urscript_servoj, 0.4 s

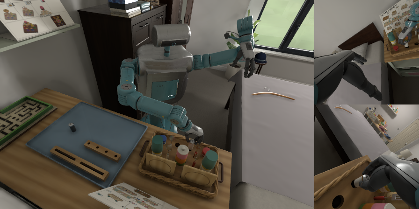R joints 107 13 -92 65 108 -56 -27, 623 23 104, 1 0 -100, 28 96 0, 20, tips 15 29 124, 21 62 125, 4 65 125. L joints 144 65 -71 109 98 -110 46, 431 321 394, 0 0 -100, -100 0 0, 96, tips 15 12 123, 21 -106 124, 4 -106 125. Torso joints 171. Base. Camera 1047 -295 778, -73 20 -66, 23 97 4
servoj([1.8754, 0.2315, -1.6023, 1.1348, 1.8901, -0.9744, -0.4726]) # right
rq_move(202) # right
set_thumb([0.015, 0.029, 0.124]) # right
set_index([0.021, 0.062, 0.125]) # right
set_middle([0.004, 0.065, 0.125]) # right
servoj([2.5129, 1.1367, -1.2319, 1.9096, 1.7147, -1.9164, 0.8015]) # left
rq_move(0) # left
set_thumb([0.015, 0.012, 0.123]) # left
set_index([0.021, -0.106, 0.124]) # left
set_middle([0.004, -0.106, 0.125]) # left
set_torso([0.171])
set_base([0.000, 0.000, 0.0000])

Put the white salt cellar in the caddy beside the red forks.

servoj([1.8694, 0.2331, -1.6034, 1.1378, 1.8850, -0.9683, -0.4721]) # right
rq_move(242) # right
set_thumb([0.015, 0.037, 0.122]) # right
set_index([0.021, 0.059, 0.124]) # right
set_middle([0.004, 0.060, 0.123]) # right
set_base([0.000, 0.000, -0.0001])
